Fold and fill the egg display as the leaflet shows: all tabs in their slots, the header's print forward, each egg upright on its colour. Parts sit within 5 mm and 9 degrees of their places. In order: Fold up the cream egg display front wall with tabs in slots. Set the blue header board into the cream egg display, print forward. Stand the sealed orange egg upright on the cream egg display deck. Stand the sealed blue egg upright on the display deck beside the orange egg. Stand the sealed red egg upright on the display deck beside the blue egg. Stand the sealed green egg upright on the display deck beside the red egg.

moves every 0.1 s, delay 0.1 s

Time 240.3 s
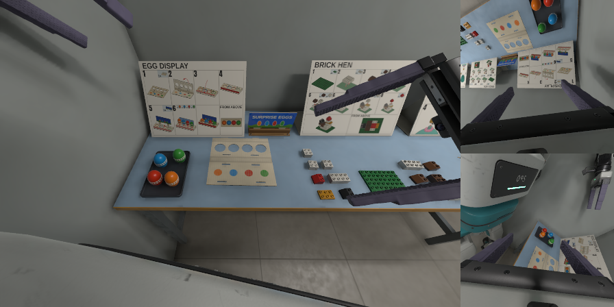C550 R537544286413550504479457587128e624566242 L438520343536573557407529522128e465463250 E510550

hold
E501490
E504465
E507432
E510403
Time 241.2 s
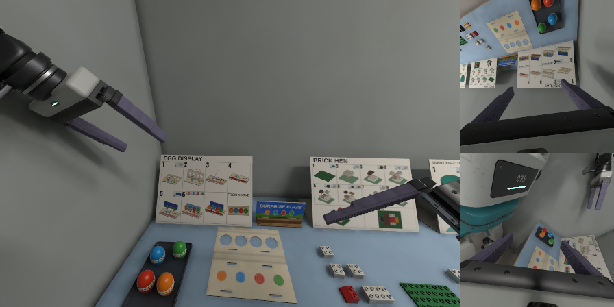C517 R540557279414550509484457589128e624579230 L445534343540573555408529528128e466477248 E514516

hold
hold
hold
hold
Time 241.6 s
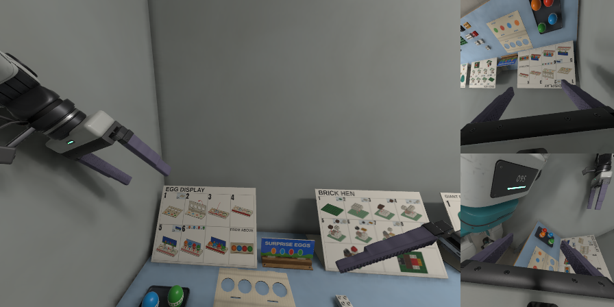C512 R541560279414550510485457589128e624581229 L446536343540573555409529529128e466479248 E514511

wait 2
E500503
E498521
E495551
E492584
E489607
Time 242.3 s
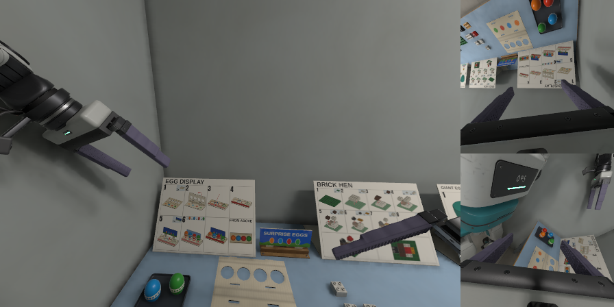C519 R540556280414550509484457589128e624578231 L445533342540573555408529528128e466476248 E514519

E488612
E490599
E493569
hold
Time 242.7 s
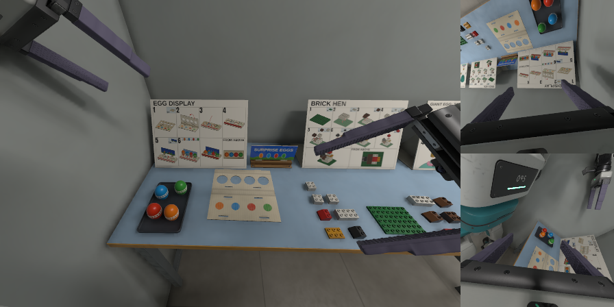C546 R537546284413550504479457588128e624567239 L439522342537573557407529523128e465465249 E511545

hold
hold
hold
hold
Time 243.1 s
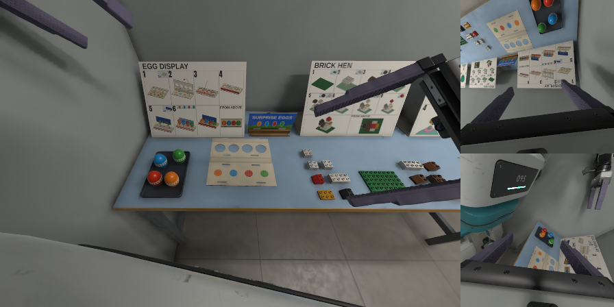C550 R537544286413550504479457588128e624566242 L438520343536573557407529522128e465463250 E510550

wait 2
B497500494
B489500479
L501499499 B481501462
R501499497 B476501452
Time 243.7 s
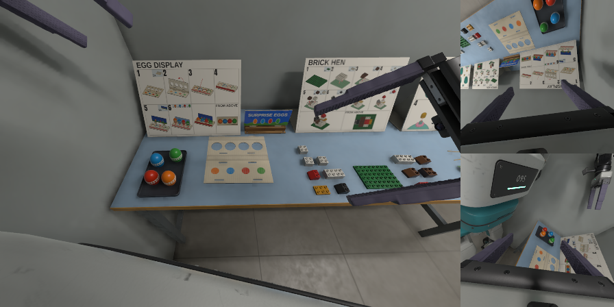C551 R537544286413550503478457588128e624565241 L438520343536573557407529522128e465463249 E510550

L501499499 B477501454
B483500467
B493500486
R499501502 L498502501
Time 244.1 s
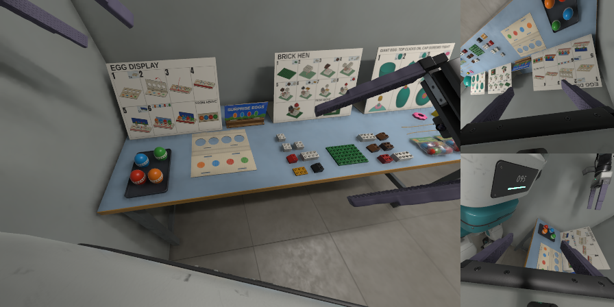C550 R537544286413550504479456587128e624566242 L439520343536573558407528522128e465463250 E510550

hold
hold
hold
L500499500
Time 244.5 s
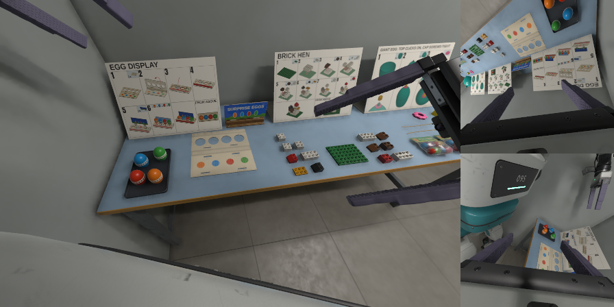C550 R537544286413550504479457587128e624566242 L438520343536573557407529522128e465463250 E510550

hold
hold
hold
R493500507496502499477 L497494509501498499500e502503509
R485499516492505497500 L494487520502495497500e502505518
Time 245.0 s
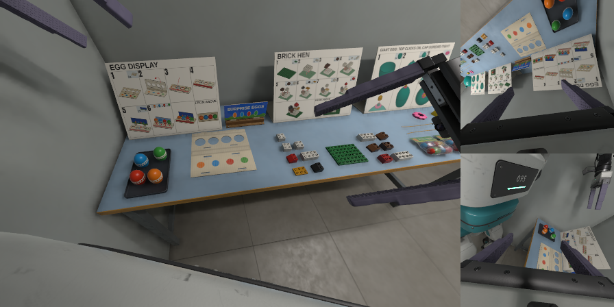C550 R536544286414550504479457588128e623565243 L438520343536573558407529522128e465464251 E510550

R475498528486509495500 L489480534502491494500
R466497536481512494500 L485473544503489493500
R461497540480514493500 L483469549504488492500
R461498542480515493500 L483467551505486492500e483504524
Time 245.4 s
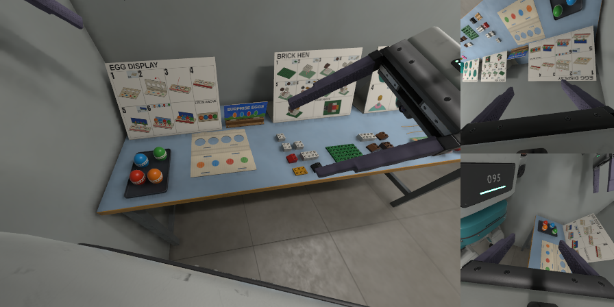C550 R524543299418558502489482598105e614556263 L433509359534568565407536510128e460466262 E510550

R461501542480516492500 L483465550507485493500e485505522
R461505541482517491500 L483463549508485494500e488507522
R461510541484518490500 L482461548508484495500e491509522
R462515541485519489500 L482459547509483497500e493511522
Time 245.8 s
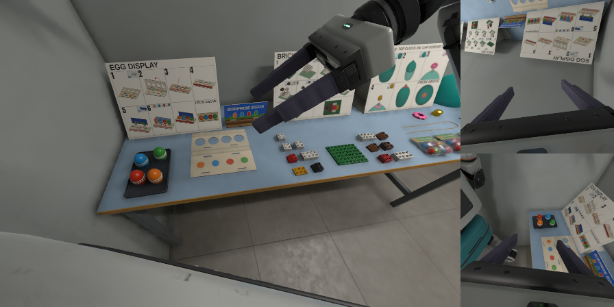C550 R506544317428569501512511599105e597544280 L425494382524559577411546493128e454469273 E510550

R464520541487520488500 L482456545511481498500e496513521
R467525540490521488500 L483453542512481499500e496515521
R471532539494522488500 L483450538515480502500e499515520
R475538538498524488500 L484447533517479504500e502516519
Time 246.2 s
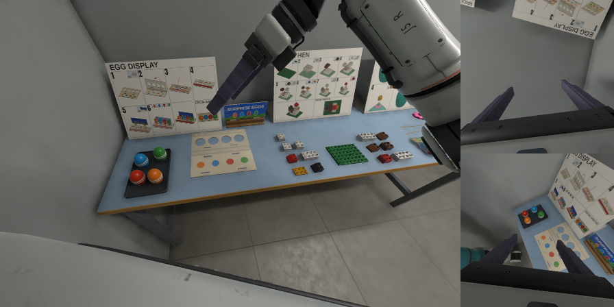C550 R491554335443582506544524586105e578535289 L417474401502546589417550476128e452475283 E510550

R483543536502525489500 L487447525519480505500e506515517
R490547535505524491500 L490448518520481507500e509515514
R496551533508524494500 L493449510521482508500e514515512
R502553530511524496500 L495451504522484509500e516515511
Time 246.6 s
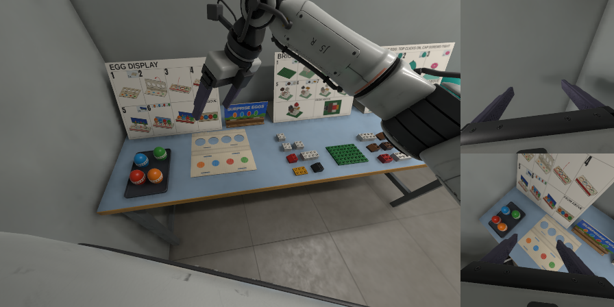C550 R484574351463589526575512565105e567536291 L412452411471519594421551466128e454482290 E510550

R509553527513523498500 L498452497523486510500e520516509
R515552526515522500500 L500455491523487510500e522519509
R519550524516521502500 L501458486523488510500e520522511
R519546521515519504500 L503462484522489509500e514525513
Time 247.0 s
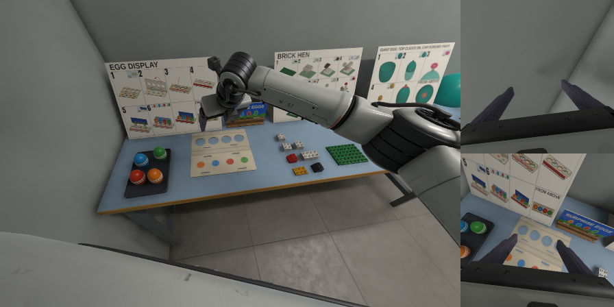C550 R489597363479582554593500536105e569548290 L411432409452483586421552466128e462490295 E510550

R515536516512514503500 L503470486518492507500
R511525511509510502500 L503478490514495506500
R507515506506507501500 L500487493509497504500
R504508503503504501500 L500494496505498502500
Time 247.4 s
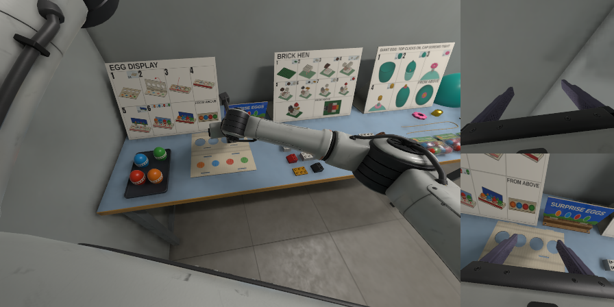C550 R495611369489571570599500516105e569558288 L412421404447458574419551470128e463498299 E510550

R502503501 L500497497
R501501501 L499498499
hold
hold
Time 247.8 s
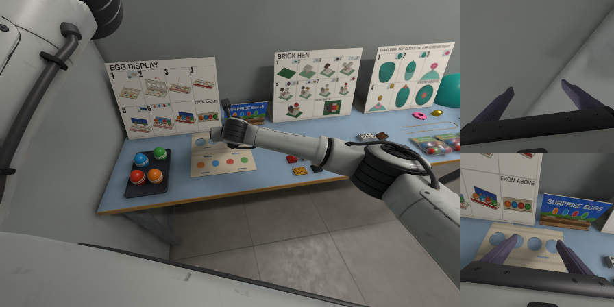C550 R496613370490569571599500514105e569558287 L412419403446456572419551471128e462499300 E510550

hold
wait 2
R498505502
R496511505
R495516506
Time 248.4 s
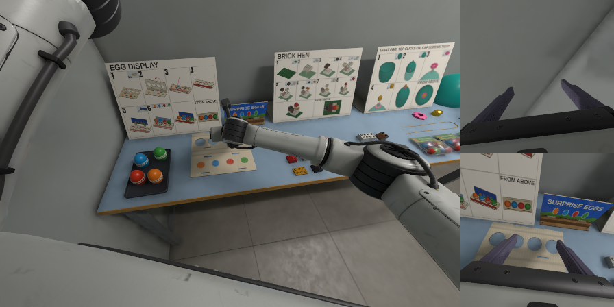C550 R495614371490570571599500514105e567559287 L412419403446456572419551471128e462499300 E510550

R496516506
R498513504
R499509502
hold
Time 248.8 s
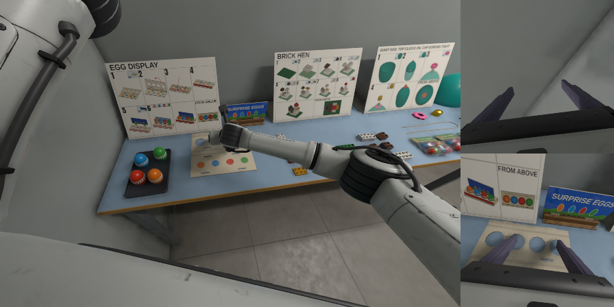C550 R493621373490570571599500514105e564562287 L412419403446456572419551471128e462499300 E510550

hold
R501501500500500500462
hold
hold
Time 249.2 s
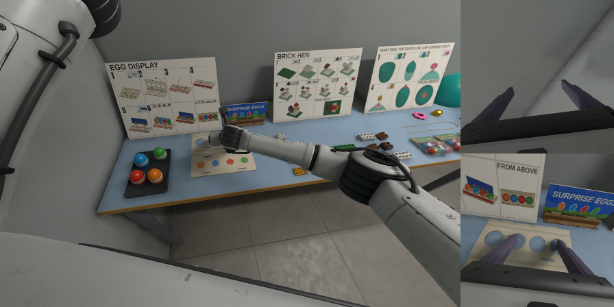C550 R493621373489569571599501514097e564562287 L412419403446456572419551471128e462499300 E510550

R501501500500500499500
R501501501
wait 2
R501501501500500500496
hold
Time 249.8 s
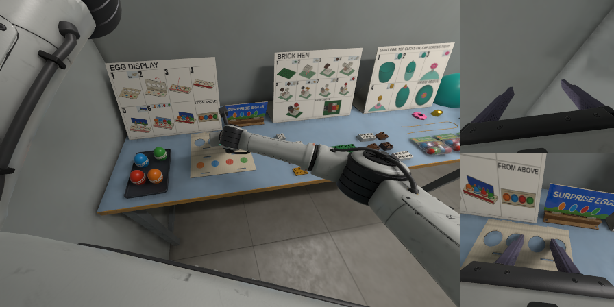C550 R493621373489569571599500515070e564562287 L412419403446456572419551471128e462499300 E510550

hold
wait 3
R504501499500498499500
R506501497500495499500
R508501495500492500500 L501500500
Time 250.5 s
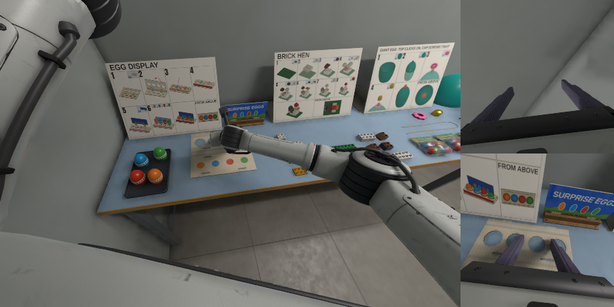C550 R494621372488569571599500517069e567562286 L412419403446456572419551471128e462499300 E510550

R508501494500490500500
R508501495499489500500
R506502495499489500500
R505502495499488500500
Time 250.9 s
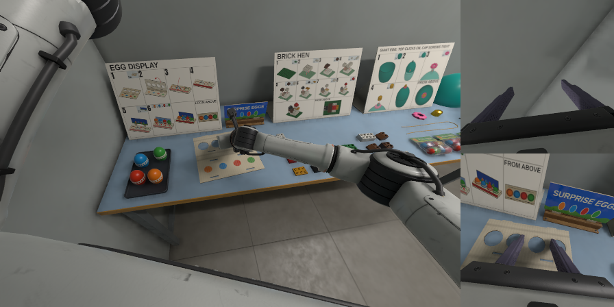C550 R498621370477569569595500531068e577561285 L412419403446456572419551471128e462499300 E510550

R506503494499488499496
R508503495499490499500
R505503497499494500500
hold
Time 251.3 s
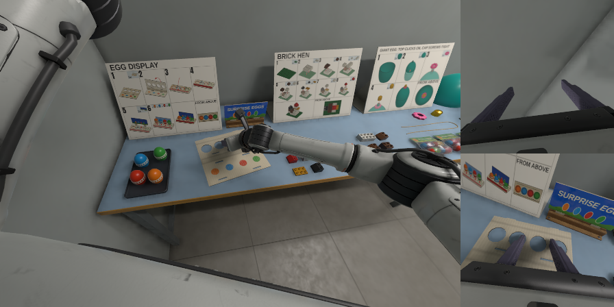C550 R500620368467569564589500546066e584559284 L412419403446456572419551471128e462499300 E510550

hold
R500500500500500500503
hold
hold
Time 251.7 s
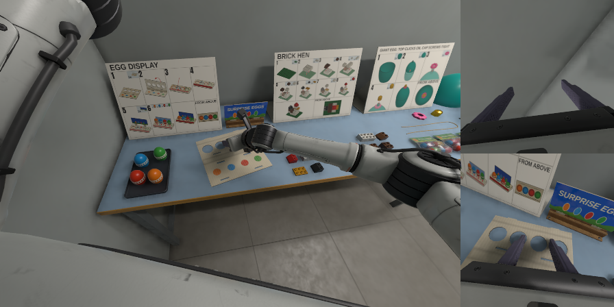C550 R500620368466569564588500547064e584559283 L412419403446456572419551471128e462499300 E510550

hold
hold
R500495500500501500538
R502489498500503500500
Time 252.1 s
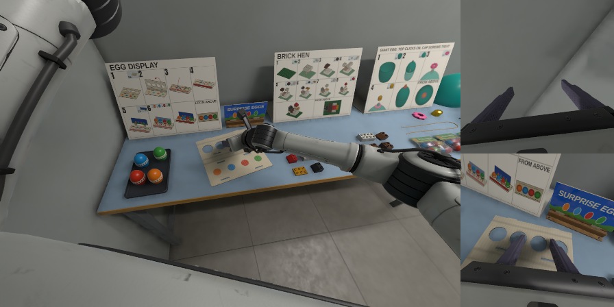C550 R500620368467569564589500546078e584559283 L412419403446456572419551471128e462499300 E510550

R504483496500506500500
R505482495499507500500
R504487497499505500500
R502495499500503500500
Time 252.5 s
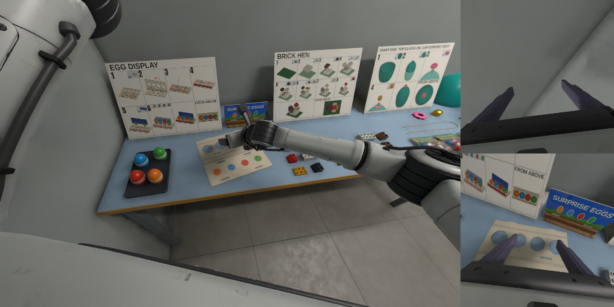C550 R502613366472569566592500539105e585557284 L412419403446456572419551471128e462499300 E510550

R500499499
R499500499
hold
hold
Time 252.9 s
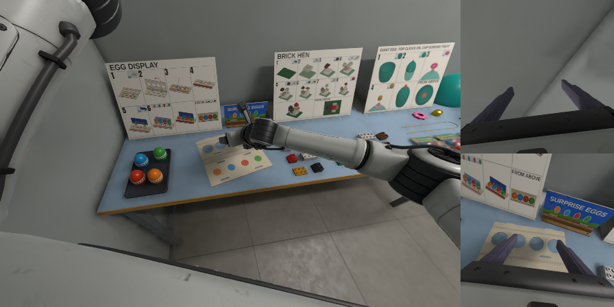C550 R502613366473569567593500537105e585557284 L412419403446456572419551471128e462499300 E510550

R498505503
R497511506
R496516507
R497517507
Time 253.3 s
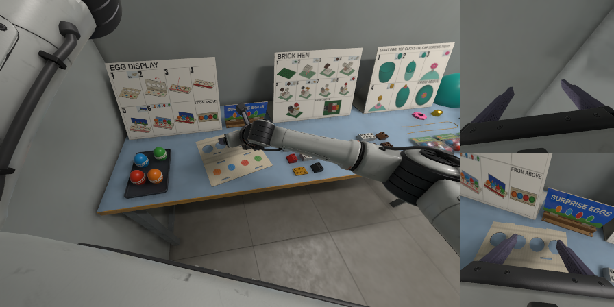C550 R501617368473569567593500537105e582559284 L412419403446456572419551471128e462499300 E510550

R497514504
R499509502
R500505501
hold
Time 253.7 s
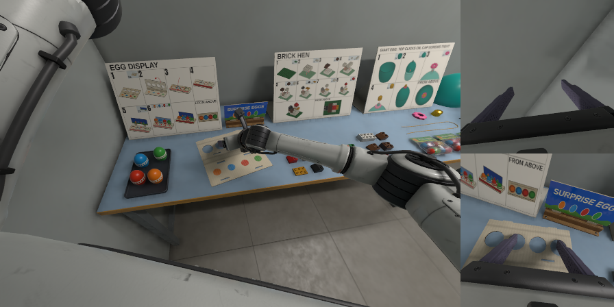C550 R500621370473569567593500537105e580561284 L412419403446456572419551471128e462499300 E510550

hold
R500502500500500499462
hold
hold
hold
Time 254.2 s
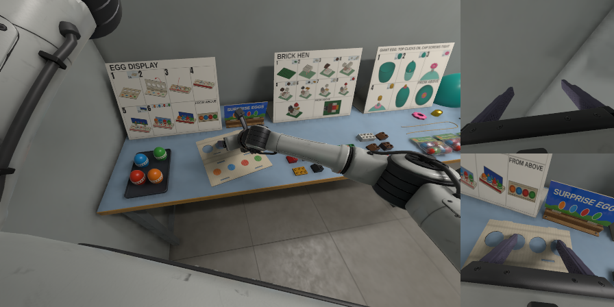C550 R499621369472569567593500538090e580561284 L412419403446456572419551471128e462499300 E510550

hold
hold
hold
hold
R502502499499498500500
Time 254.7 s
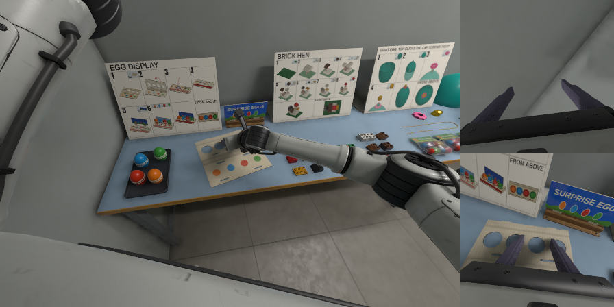C550 R500621370473569567593500538069e580561284 L412419403446456572419551471128e462499300 E510550

R502501498499495500500
R503501497500491499500
R504501495500489499500e514490498
R505502495500491500500
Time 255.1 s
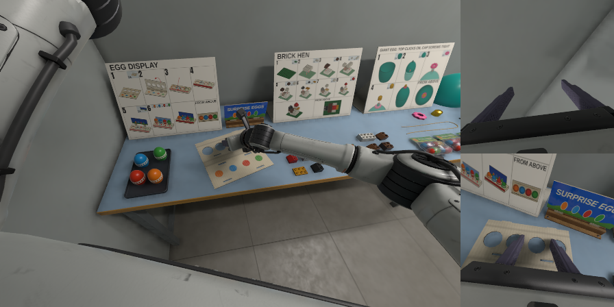C550 R500621368466569564588500547069e585559283 L412419403446456572419551471128e462499300 E510550

R504502496499494500521
R502502498499496500500
R501502499
hold
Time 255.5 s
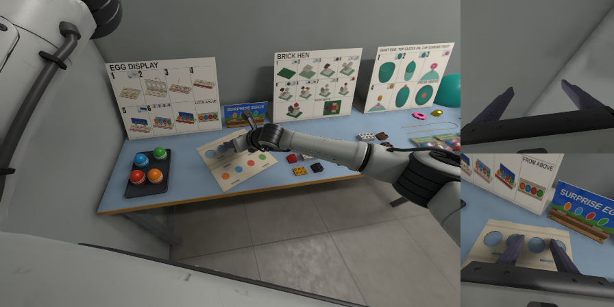C550 R502621368461569561584500554087e587557282 L412419403446456572419551471128e462499300 E510550

R497500498
R498495497
R500488496
R504481495
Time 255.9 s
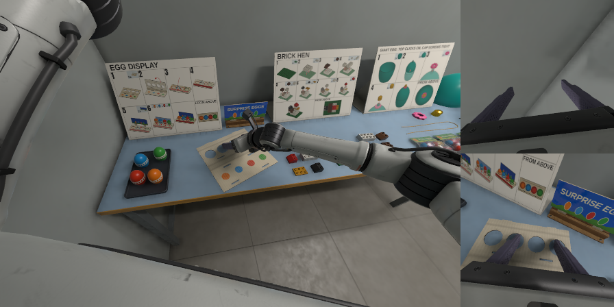C550 R502620366461569561584500554090e588556282 L412419403446456572419551471128e462499300 E510550

R506480492
R504486493
R502495497
R501499500
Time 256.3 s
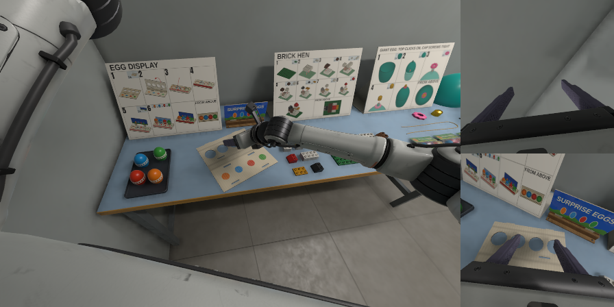C550 R504613364461569561584500554090e592554281 L412419403446456572419551471128e462499300 E510550

hold
hold
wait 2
L500498500500500502500
L500495499500499505500
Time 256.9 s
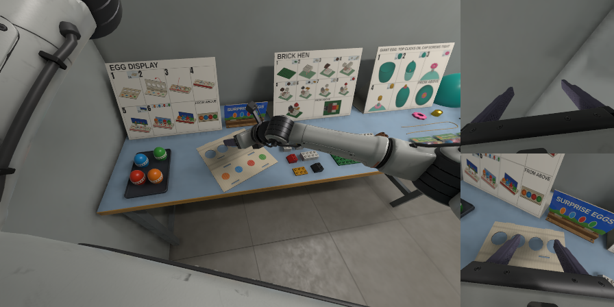C550 R504613364461569561584500554090e592553281 L412419403446455572419551471128e462499300 E510550

L499492498500497508500
L500488498500496512500
L503486498500496516500e492509507
L506484497500495520500e491512509
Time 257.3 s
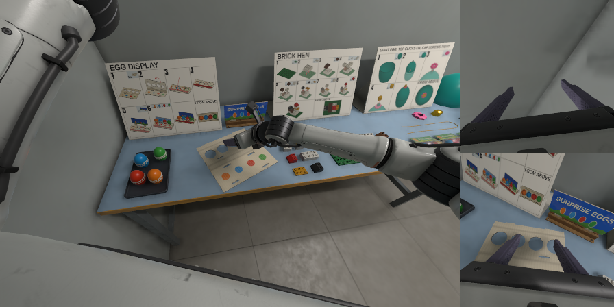C550 R504613364461569561584500554090e592553281 L413414402451448569414538467128e460501302 E510550

L510483497500493523500e490512509
L516482497500492526500e488512508
L524484497500492529500e487514509
L532488498500491533500
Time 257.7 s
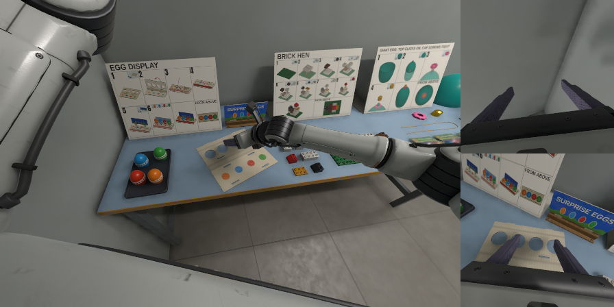C550 R504613364461569561584500554090e592553281 L418407401466432565410504457128e455506306 E510550

L541494500501490536500
L550502503501490538500e484520510
L558513506501491540500e487520508
L566522506502492542500e485520508
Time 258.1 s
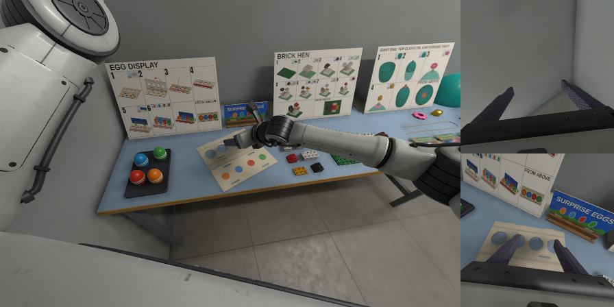C550 R504612364461569561584500554090e592553281 L438406402498422562429457444128e448514310 E510550

L570538510502492544500e483523507
L572553511503494545500e481524506
L573568512504497545500e481522505
L570581510504500544500e482521504
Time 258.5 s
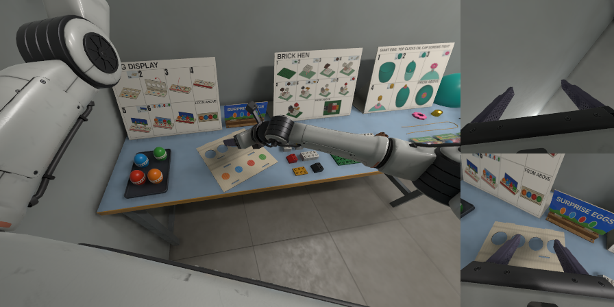C550 R504613364461569561584500554090e592553281 L470425407542434562477426437128e441524312 E510550

L565593508504502543500e483522502
L557603504503505542500e482521500
L547609499503508539500e484520500
L537610493502510536500e483518499
